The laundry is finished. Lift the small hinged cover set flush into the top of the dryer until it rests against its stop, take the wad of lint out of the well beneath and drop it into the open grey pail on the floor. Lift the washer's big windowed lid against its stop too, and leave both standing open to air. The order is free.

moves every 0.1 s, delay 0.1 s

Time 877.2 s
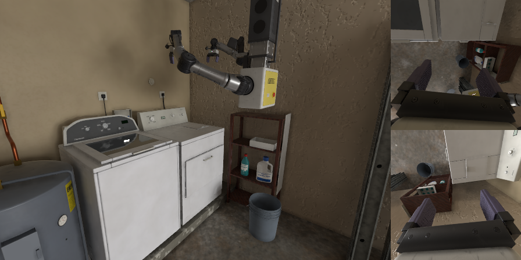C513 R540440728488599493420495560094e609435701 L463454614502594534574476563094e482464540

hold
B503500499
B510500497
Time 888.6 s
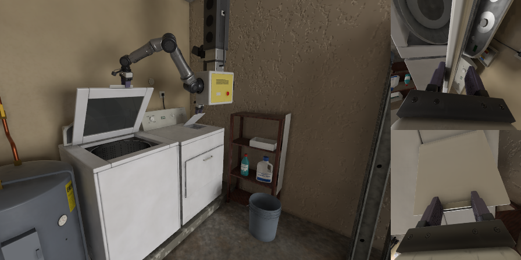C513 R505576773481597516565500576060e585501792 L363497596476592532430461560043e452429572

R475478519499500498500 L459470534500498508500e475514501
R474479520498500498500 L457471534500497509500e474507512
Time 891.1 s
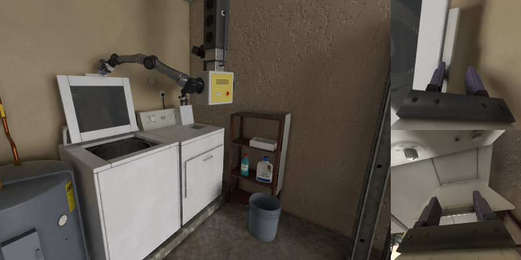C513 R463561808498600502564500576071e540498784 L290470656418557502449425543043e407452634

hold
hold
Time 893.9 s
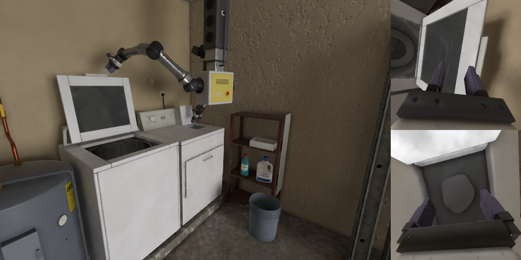C513 R497605780469591529568500573094e575519790 L319468632429570492438443553042e423436596

R495528504 L500500500
R496533503e490519494
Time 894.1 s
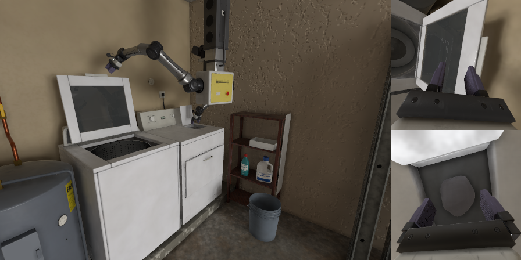C513 R495609781470591529568499573094e574521789 L319468632429570492438443553042e423436596

R499532501e491518494
R500525500e494515495
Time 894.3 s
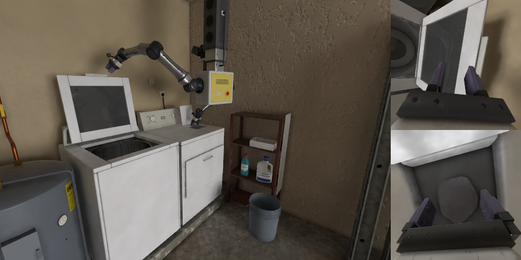C513 R495618781470591529568499573094e571527787 L319468632429570492438443553042e423436596

R500519500e496511496
R500515500
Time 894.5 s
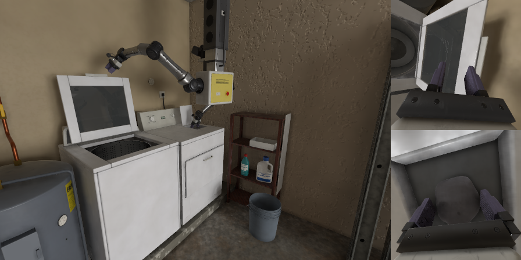C513 R495622781470591529568500573094e571528787 L319468632429570492438443553042e423436596

R500509500
hold
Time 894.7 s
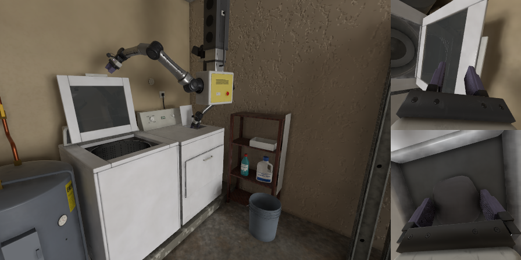C513 R495624781469591529568500573094e570530786 L319468632429570492438443553042e423436596

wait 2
R501501500500500500494
hold
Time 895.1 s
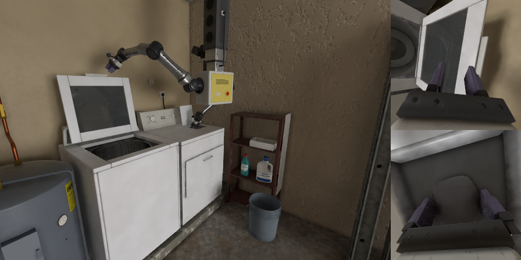C513 R495624781469591529568500573094e570531786 L319468632429570492438443553042e423436596

hold
hold
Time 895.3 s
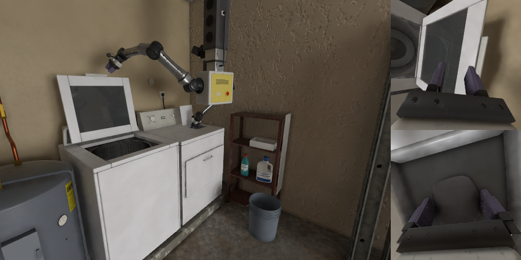C513 R495624781469591529568500573094e570531786 L319468632429570492438443553042e423436596

R501501500500500500494
hold
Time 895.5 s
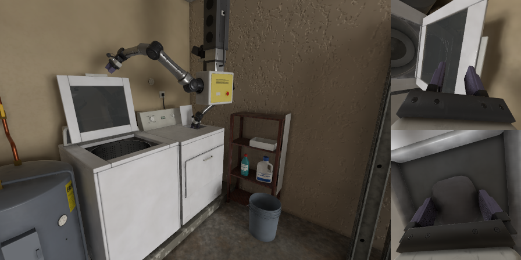C513 R495624781469591529568500573088e570531786 L319468632429570492438443553042e423436596

R501501501501500499494
hold
